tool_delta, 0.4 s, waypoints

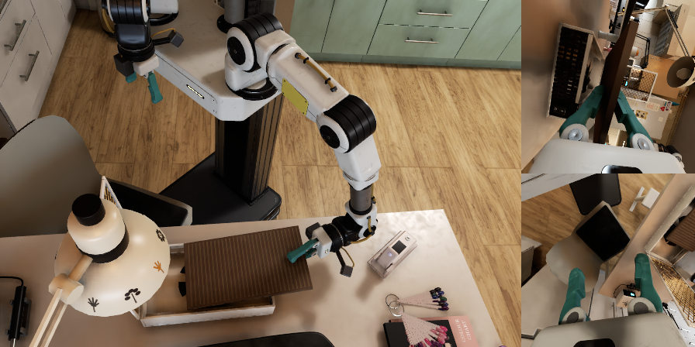R -196 626 663, 0 100 0, 74 0 -67, 72. L 157 874 390, -87 12 -48, -12 -99 -2, 6. Camera 984, 7 81 58, 100 -9 0

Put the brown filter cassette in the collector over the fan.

R500500500 L506500505501496501494
